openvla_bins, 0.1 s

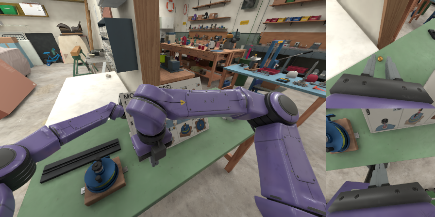R -30 164 345, -1 81 59, 86 -30 42, 0. L -203 16 740, 22 2 98, 96 16 -22, 30. Base. Camera 494, 0 -81 -58

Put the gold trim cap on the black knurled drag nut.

128 128 128 128 128 128 14 129 129 134 128 128 128 81 128 128 128
